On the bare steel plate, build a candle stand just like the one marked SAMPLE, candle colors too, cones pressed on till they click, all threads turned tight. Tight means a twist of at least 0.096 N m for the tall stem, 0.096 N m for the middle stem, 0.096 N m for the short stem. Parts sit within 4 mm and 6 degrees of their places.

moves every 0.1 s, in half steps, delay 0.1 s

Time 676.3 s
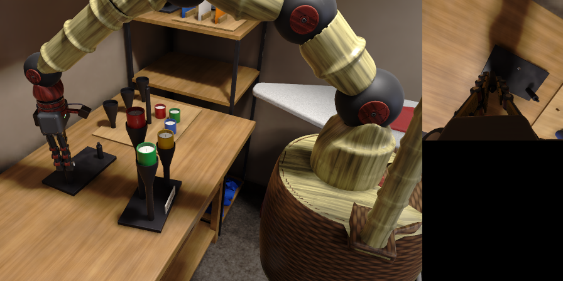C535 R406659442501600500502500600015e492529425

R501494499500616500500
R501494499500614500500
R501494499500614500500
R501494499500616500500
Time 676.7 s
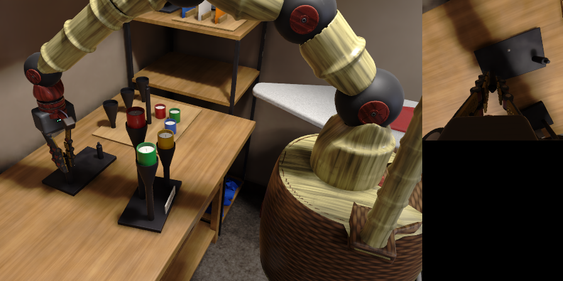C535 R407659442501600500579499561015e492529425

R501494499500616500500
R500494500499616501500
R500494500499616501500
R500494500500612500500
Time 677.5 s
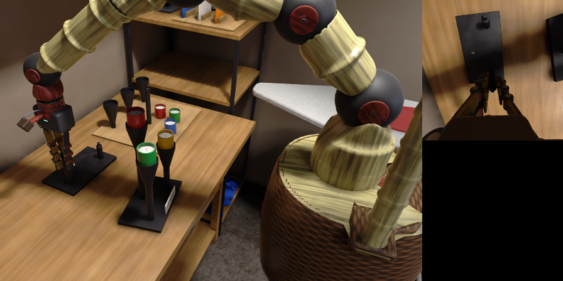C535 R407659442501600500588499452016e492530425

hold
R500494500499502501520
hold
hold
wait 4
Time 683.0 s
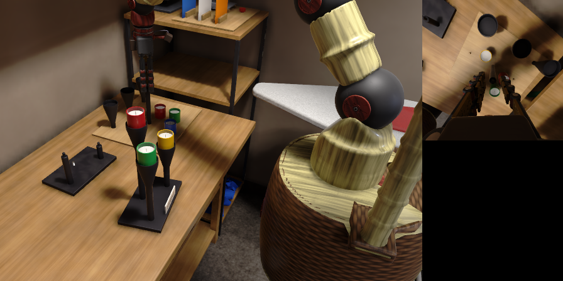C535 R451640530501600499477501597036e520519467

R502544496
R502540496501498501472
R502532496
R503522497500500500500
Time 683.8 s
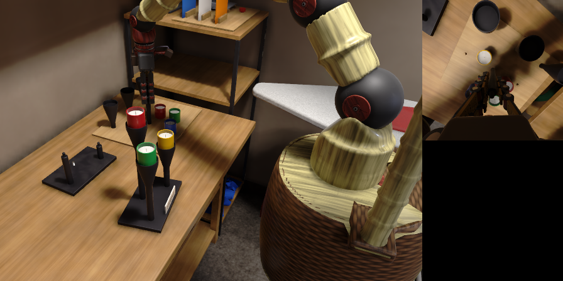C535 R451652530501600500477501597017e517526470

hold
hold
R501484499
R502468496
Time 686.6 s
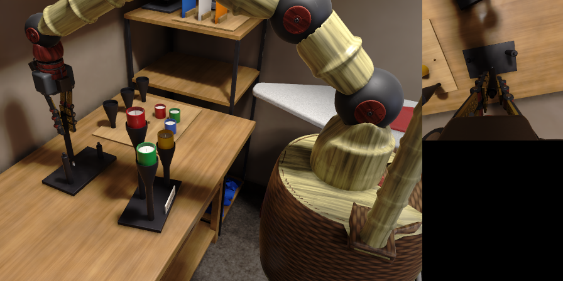C535 R402643463500600499447500415016e494528435

hold
hold
R504494502
R505494506
hold
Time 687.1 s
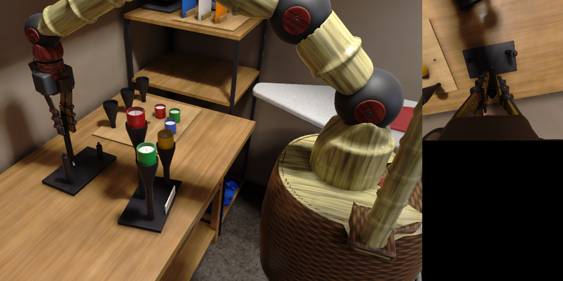C535 R402643462500600500447500415016e494528435

hold
hold
R504500502
R506506503
R507512502
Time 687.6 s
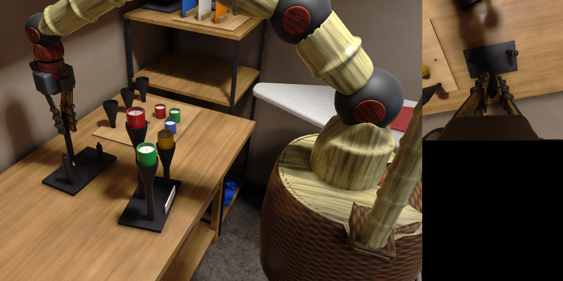C535 R402643463500600500447500415016e494528435

R504512502
R503512500
R501512501
R503512500
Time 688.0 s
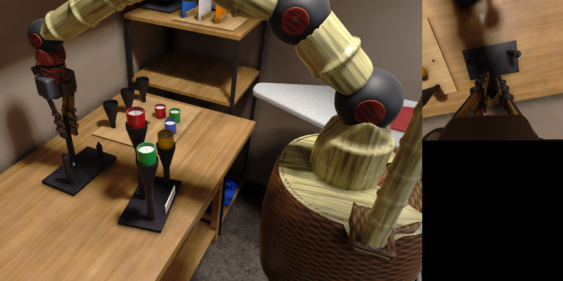C535 R403647463500600500447500415016e493530435

R504510502
R504506502
R504502502
hold
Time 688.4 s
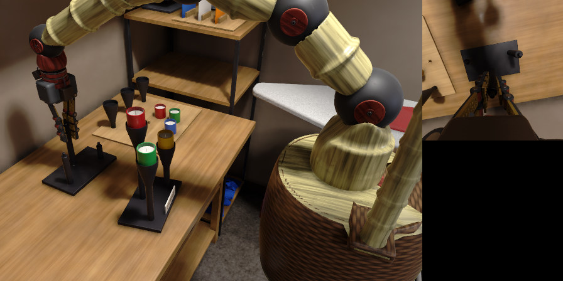C535 R402649463500600500447500415016e493531435

hold
R506498503500544500500
R506498503500590500500
R506498503499616499500
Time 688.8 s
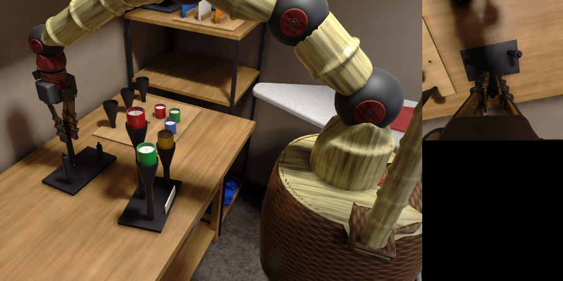C535 R402649463500600500432500426016e493531435

R506498503499620499500
R506498503499620499500
R506498503501620499500
R506498503500618497500
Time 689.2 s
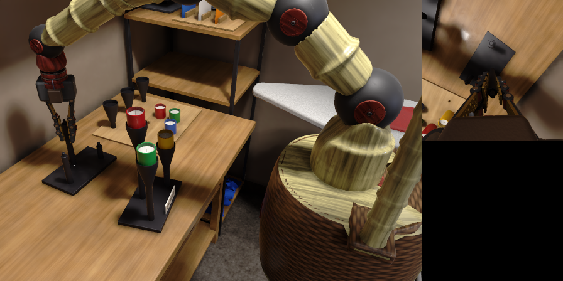C535 R402649463500600499400500499016e493531435

R506498503500618497500
R507498502499620499500
R507498502500620500500
R507498502500620497500
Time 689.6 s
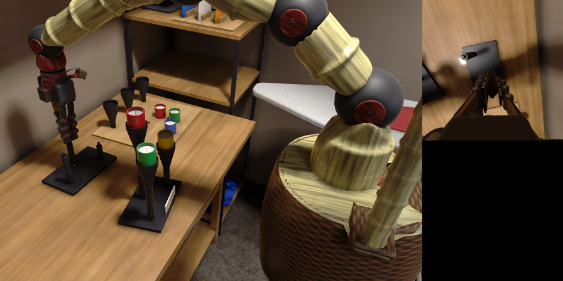C535 R402649463500600500423500564016e493531435

R507498502500618497500
R507498502500620497500
R507498502499620499500
R507498502499620499500
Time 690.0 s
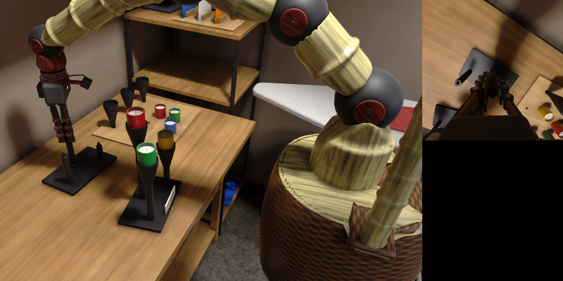C535 R402650463500600500494500600016e493531435

R506498500499618499500
R506498500499618499500
R506496500499620499500
R506496500499620499500
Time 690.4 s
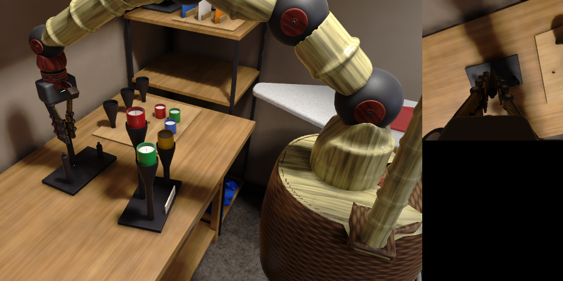C535 R402650463500600500576500565016e493531435

R504496502499618499500
R504496502499618499500
R504496502499618499500
R504496502499618499500
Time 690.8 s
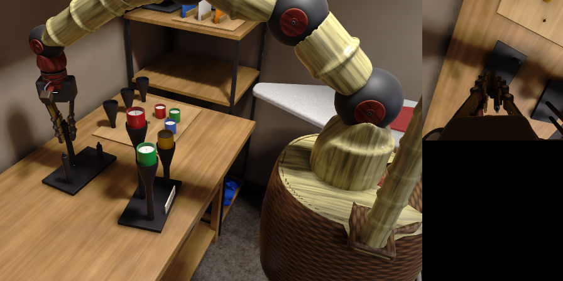C535 R402650463500600500600500499016e493531435

R504496502500618497500
R504496502500618497500
R504496502500618497500
R504496502500618500500
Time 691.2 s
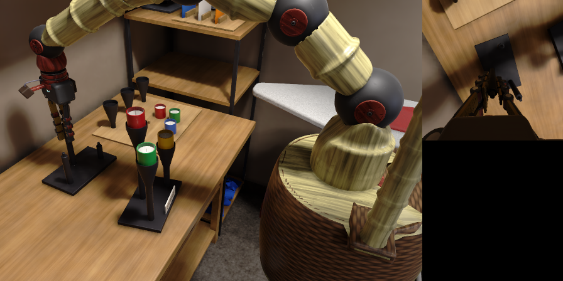C535 R402650463500600500568500427016e492531435

R504498502500612500512
R504498502499578499500
R503498500499540499500
R503498500500514500500
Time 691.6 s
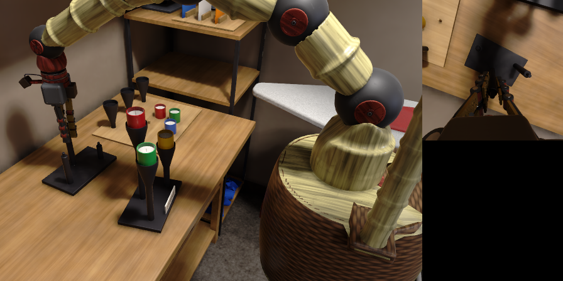C535 R402650463500600500502500400017e493531435

hold
hold
hold
R503496500
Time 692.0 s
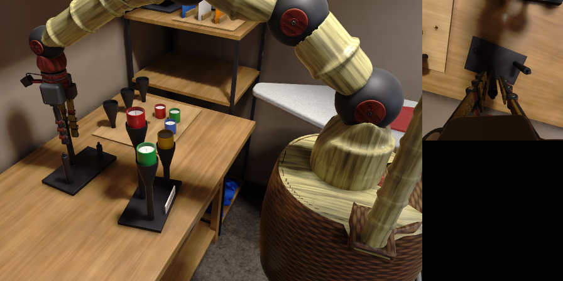C535 R402650463500600500496500400028e492531435

hold
hold
R503496500500454500500
R503496500500408500500
R503496500500382500500
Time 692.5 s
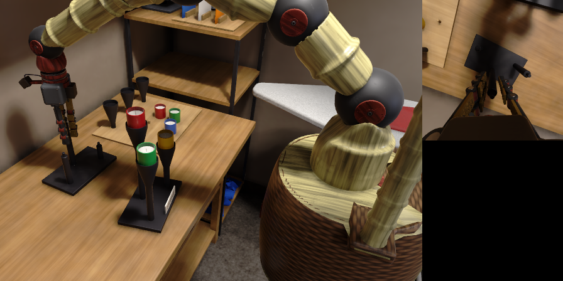C535 R402650463500600500515500401028e492531435

R504496502500380500500
R504496502499378501500
R504496502499380501500
R503496500499380501500
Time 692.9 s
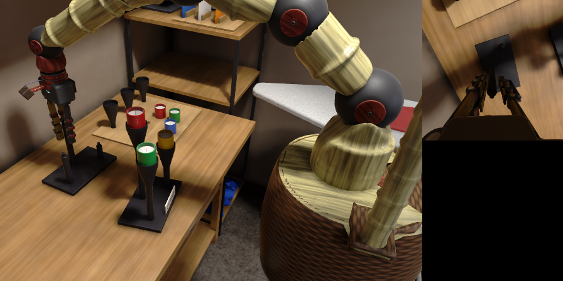C535 R402650463500600499583499445028e492531435

R503496500500380500500
R501496501500380500500
R503496503501380501500
R504496502500380503500
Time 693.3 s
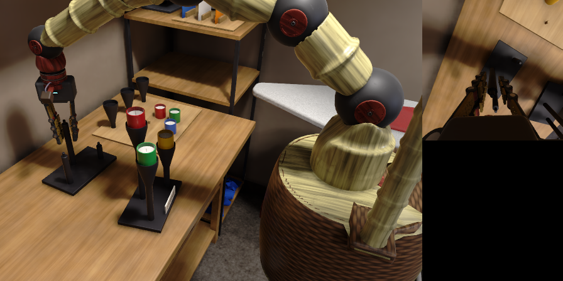C535 R402650463501600500597499524028e492532435

R504496502499380501500
R503496500500380500500
R501498501500380500500
R503498500500378500500
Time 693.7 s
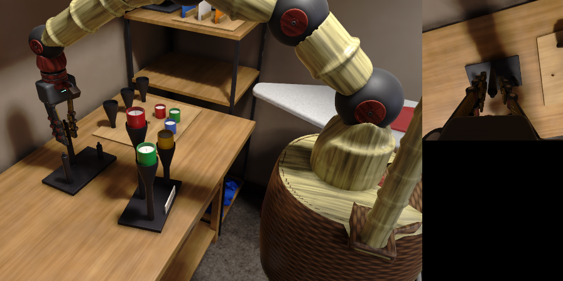C535 R402650463500600500547500588028e492531435

R504496502500380500500
R504496502500380503500
R503496500500380503500
R503496500500380500500
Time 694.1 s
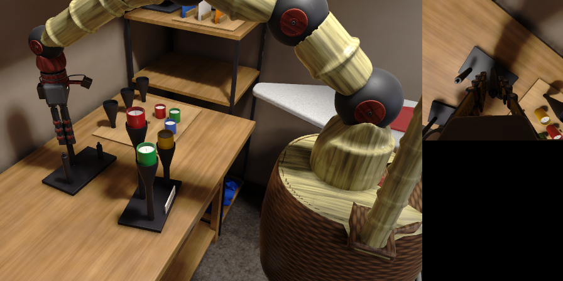C535 R402650463500600500467501594028e492531435

R503496500500380500500
R503496500500380500500
R504496502499380501500
R504496502500380503500
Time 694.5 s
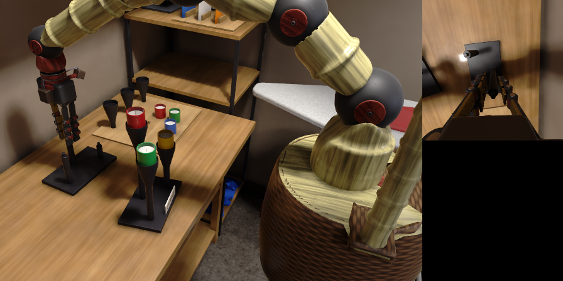C535 R402650463501600500408501539028e492532435

R503496503500380503500
R503496500501378501500
R503496500500386500479
R503498500500420500500
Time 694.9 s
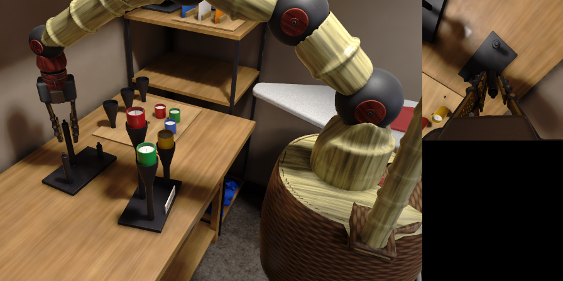C535 R402650463500600500409500458028e492531435

R504498502500458500500
hold
R503496500
hold
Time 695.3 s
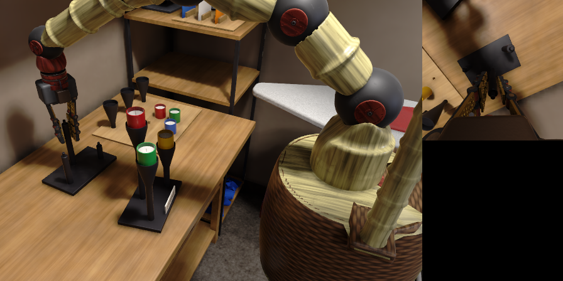C535 R403650463501600500425500434021e492531435

hold
hold
hold
hold
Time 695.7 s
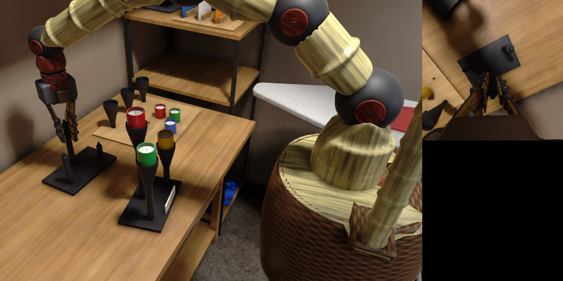C535 R402650463501600500424500434016e492532435

R503496500500546500500
R503496500500592500500
R504496502500618500500
R504496502500620500500
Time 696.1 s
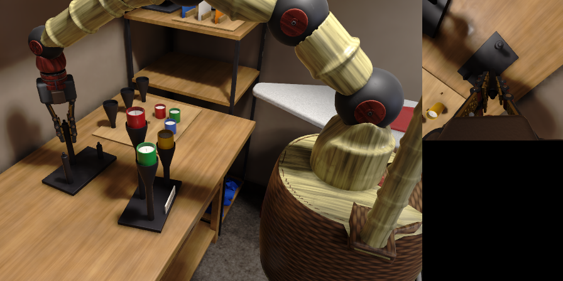C535 R402650463500600500405500469016e492531435

R504496502500620500500
R504496502499620499500
R504496502499620499500
R506496500499620499500
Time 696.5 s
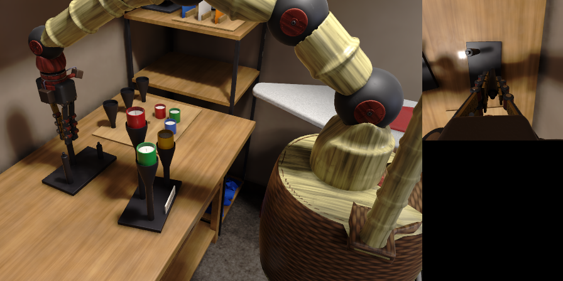C535 R402650463500600500413500549016e492531435

R506496500499620499500
R506496500499620499500
R506496500499622499500
R506494500499622499500
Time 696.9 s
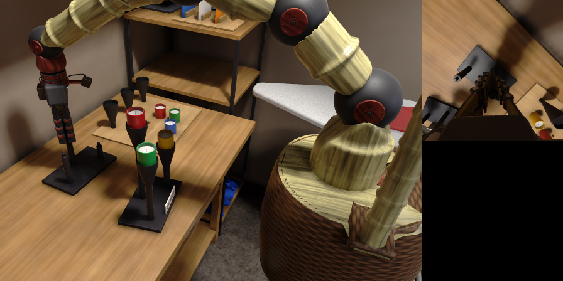C535 R402650463500600500477500597016e493531435

R507494499499620499500
R507494499499620499500
R507494499499620499500
R506494497499620499500
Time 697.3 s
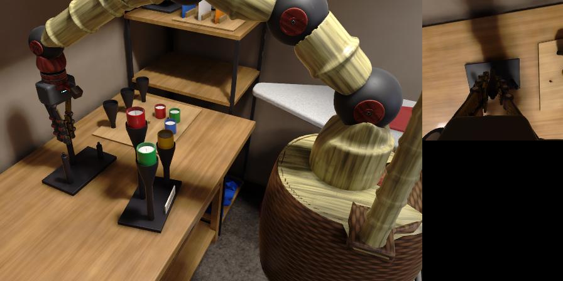C535 R402650463500600500557500582016e493531435

R506494497499620499500
R506494497497620500500
R506494497497620500500
R504494496497620500500
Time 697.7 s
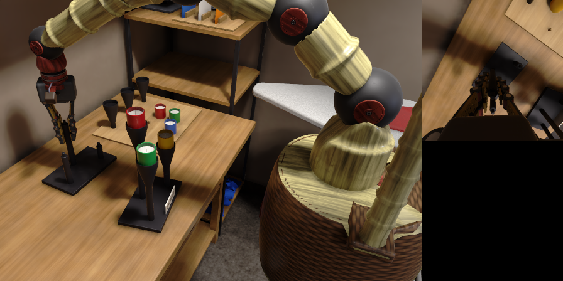C535 R402650463500600501599500513016e493531435

R504494496499622499500
R503494497499622499500
R503494497497620500500
R503494497497620500500
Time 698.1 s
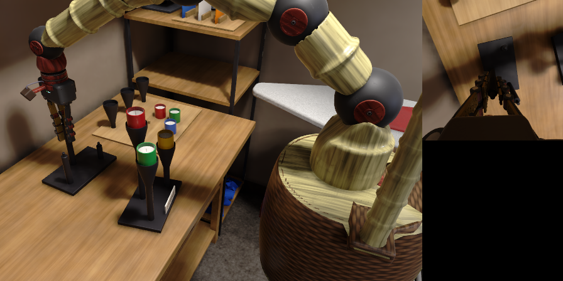C535 R402650463501600500576500435016e492531435

R503494497499620499500
R501494499499614499511
R501494499500580500500
R501494499500542500500
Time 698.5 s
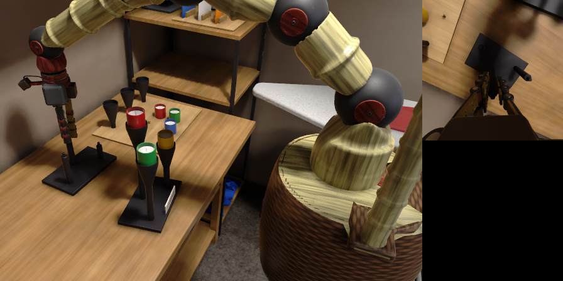C535 R403650463501600500507500400016e492531435

hold
hold
hold
hold
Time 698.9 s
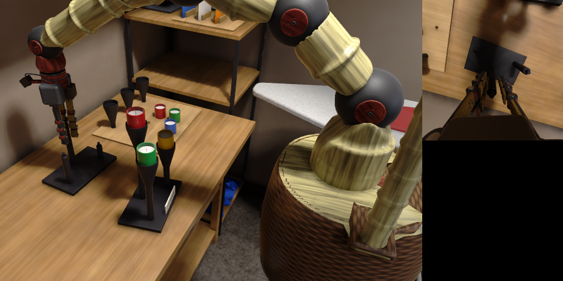C535 R402650463501600500497500400027e492531435

hold
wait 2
R503496500499456501500
R503496500499408501500
R504496502500382500500
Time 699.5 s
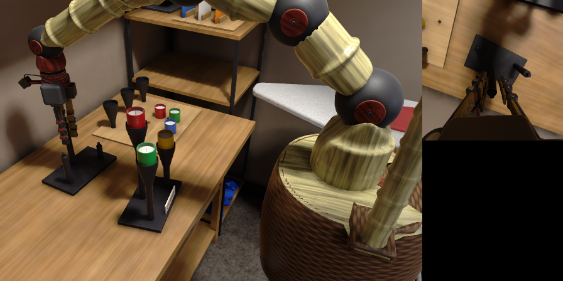C535 R402650463500600499525499403027e492531435

R504496502500380500500
R503496500500380500500
R503496500499380501500
R504496502499380501500
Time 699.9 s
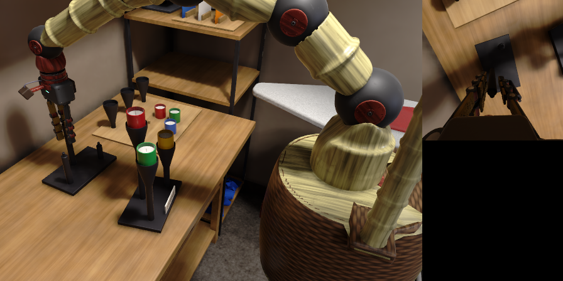C535 R402650463501600500583499445027e492532435

R504496502499380501500
R503496503501380501500
R503496500501378501500
R503496500500378500500
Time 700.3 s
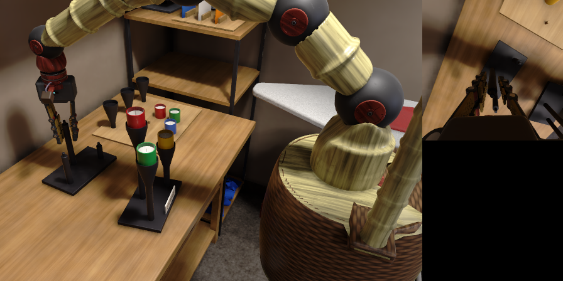C535 R402650463500600500597500524027e492531435

R503496500500380500500
R503498503499380501500
R504498502499380501500
R504496502500380500500
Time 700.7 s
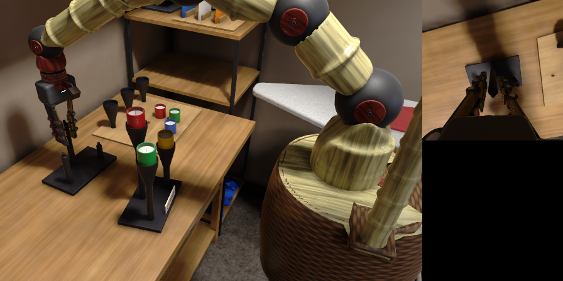C535 R402650463500600499547500588027e492531435

R503496500500380500500
R503496500500380500500
R503498500500380500500
R501496501500380503500
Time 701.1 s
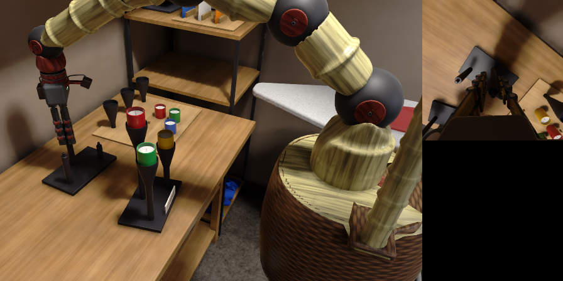C535 R402650463501600500466501594027e492532435

R503496500500380503500
R504496502499380501500
R504496502500380500500
R503496503500380500500
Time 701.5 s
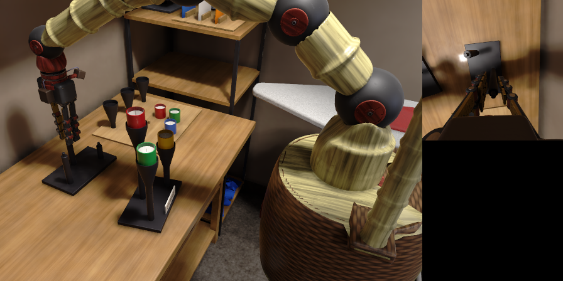C535 R402650463501600499408501539027e492531435

R503496500501380501500
R503496500500380503500
R503496500499386501480
R504496502500420500500
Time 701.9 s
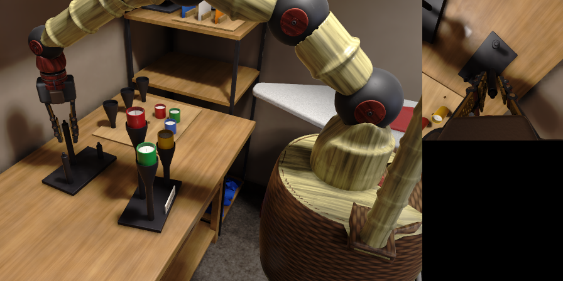C535 R402650463500600500409500458027e492531435

R504496502500458500500
R503496500
R503496500500496500500
hold
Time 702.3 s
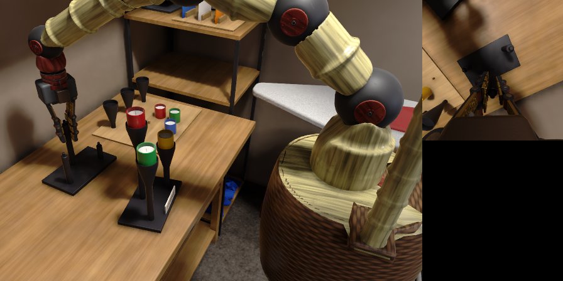C535 R402650463501600500424500434017e492532435

hold
hold
hold
R504496502500546500500
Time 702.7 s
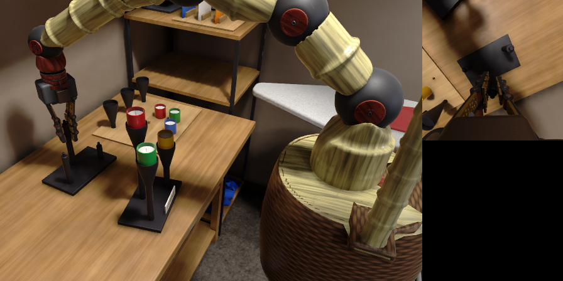C535 R402650463501600500425500434016e492532435

R504496502500592500500
R504496502500618500500
R504496502500620500500
R504496502500622500500
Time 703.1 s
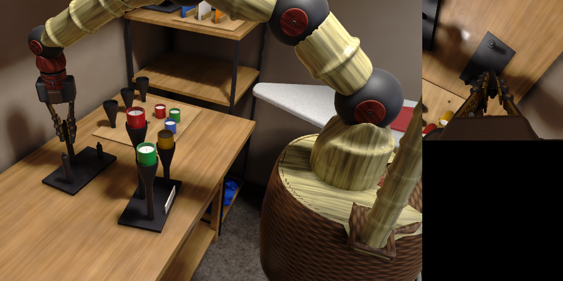C535 R402650463500600500401500489016e492531435

R504496502500620500500
R506496500499620499500
R506496500499620499500
R506496500499622499500
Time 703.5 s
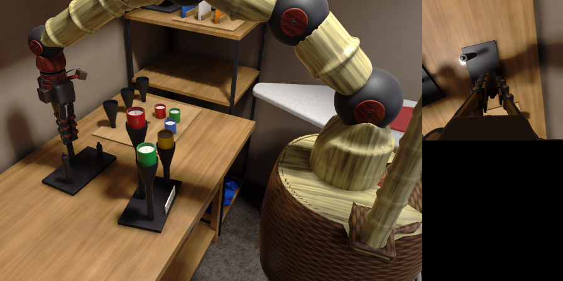C535 R402650463500600500425500566016e493531435

R506496500499620499500
R506496500499620499500
R507496499499620499500
R507496499499620499500
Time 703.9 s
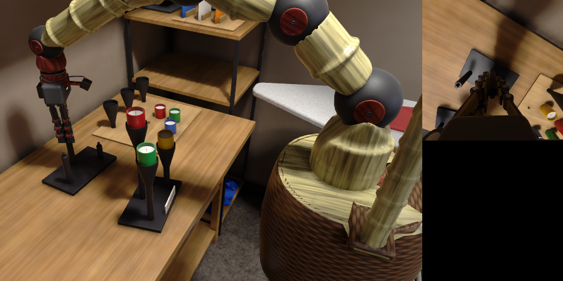C535 R402650463500600500498500600016e493531435

R507496499499620499500
R506496497499620499500
R506496497499620499500
R504496499499620499500
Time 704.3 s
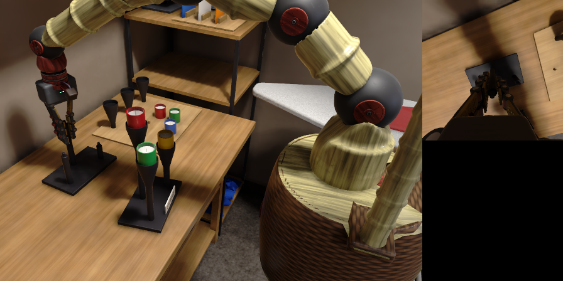C535 R402650463500600500579500561015e493531435

R504496499499622499500
R504494499499622499500
R503494497499620499500
R503494497499620499500
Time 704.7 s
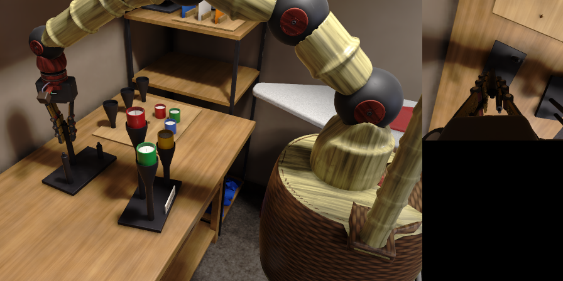C535 R402650463500600500598500482015e493531435

R503494497500620500500
R504494499500620500500
R504494499500620500500
R503494500500620500500
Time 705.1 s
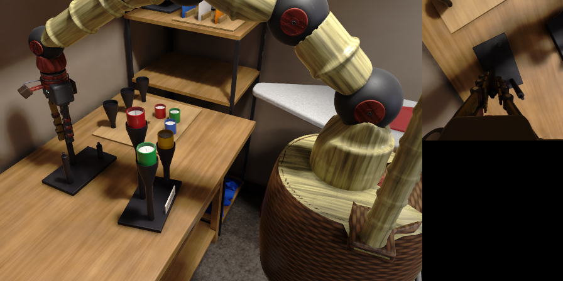C535 R402650463500600500561500421015e492531435

R503494500500614500512
R503494500500580500500
R503494500500542500500
R503494500500514500500
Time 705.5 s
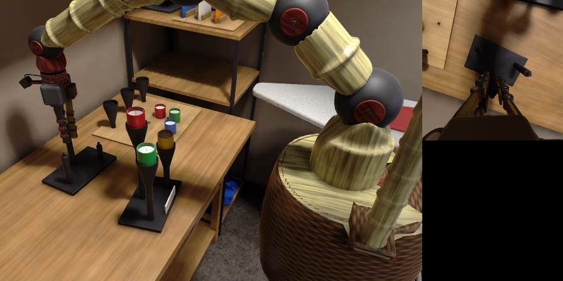C535 R402650463500600500500500400015e492531435

hold
hold
hold
hold
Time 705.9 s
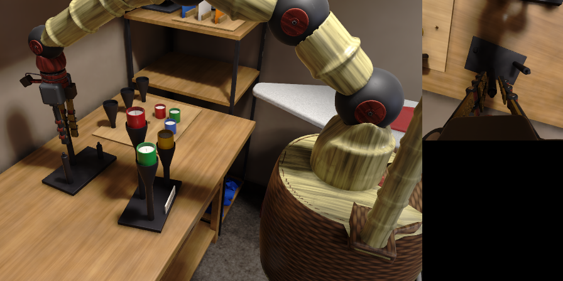C535 R402650463500600500496500400027e492531435

hold
hold
R503496500499454501500
R503496500499408501500
R504496502500382500500
